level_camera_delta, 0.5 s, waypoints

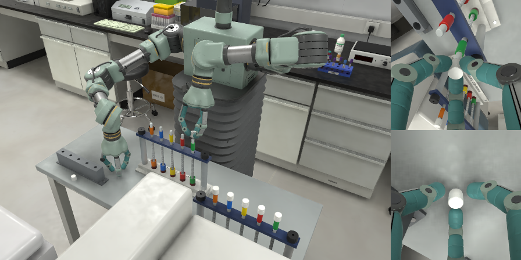R -280 814 916, 0 100 0, 98 0 -19, 29, tips 0 -22 147, 19 11 146, -19 11 146. L 1 587 836, -14 96 -23, 50 27 82, 11, tips 0 13 146, 12 -7 146, -12 -7 146. Base. Camera 831, 1 57 82, 100 -1 0

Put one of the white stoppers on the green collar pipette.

R500500500500500500501t500500499i500500500m500500500 L500507499500499499489t500491495i487509493m513508492 B500500500
